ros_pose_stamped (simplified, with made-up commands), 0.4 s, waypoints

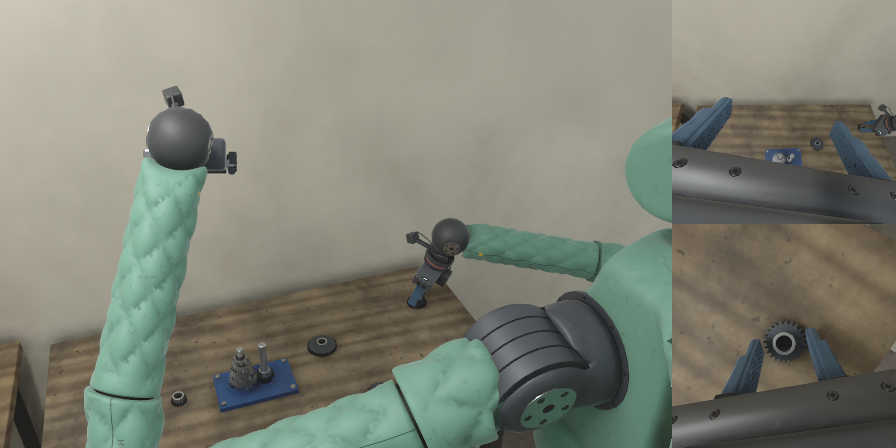R 750 75 848, 26 24 -94, 67 -74 0, 48. L 563 587 1381, 80 -11 -59, -20 -98 -8, 110. Camera -438 647 1852, 82 -25 -52, -30 -95 -2
right_pose: {position: {x: 0.7503, y: 0.0748, z: 0.8484}, orientation: {x: -0.917, y: -0.356, z: -0.166, w: 0.066}}
right_gripper: {position: 0.0478}
left_pose: {position: {x: 0.5627, y: 0.5869, z: 1.3812}, orientation: {x: 0.885, y: -0.106, z: 0.454, w: 0.010}}
left_gripper: {position: 0.1100}

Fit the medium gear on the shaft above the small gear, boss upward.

right_pose: {position: {x: 0.7501, y: 0.0749, z: 0.8455}, orientation: {x: -0.917, y: -0.356, z: -0.169, w: 0.064}}
right_gripper: {position: 0.0128}
left_pose: {position: {x: 0.5624, y: 0.5865, z: 1.3815}, orientation: {x: 0.884, y: -0.106, z: 0.454, w: 0.009}}
